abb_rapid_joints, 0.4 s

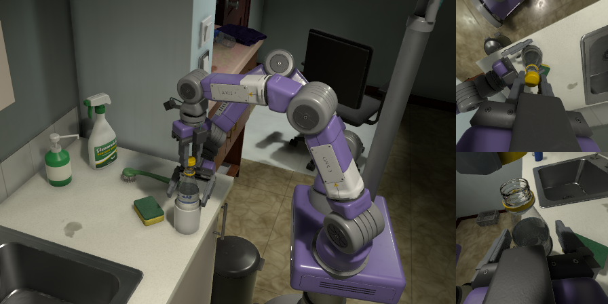R joints 17 41 24 112 62 34 -136, 471 42 123, 16 90 -41, 98 -17 0, 94. L joints -46 33 -31 80 -2 76 154, 469 34 250, 2 -1 -100, 71 71 0, 30. Torso joints 254. Camera 299 1084 986, 5 -83 -55, -99 -12 9
T_ROB_R: MoveAbsJ [17.5,41.3,24.1,112.1,61.6,34.0,-136.4], vmax, fine, tool0;
T_ROB_R: g_MoveTo 94.0;
T_ROB_L: MoveAbsJ [-46.2,33.3,-31.0,80.1,-2.2,75.8,154.2], vmax, fine, tool0;
T_ROB_L: g_MoveTo 30.3;
Set_torso [253.6];

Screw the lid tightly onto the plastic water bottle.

T_ROB_R: MoveAbsJ [17.4,41.2,24.0,111.9,61.4,34.2,-136.1], vmax, fine, tool0;
T_ROB_R: g_MoveTo 87.9;
T_ROB_L: MoveAbsJ [-46.8,27.3,-31.0,91.2,-1.5,62.8,153.5], vmax, fine, tool0;
T_ROB_L: g_MoveTo 25.0;
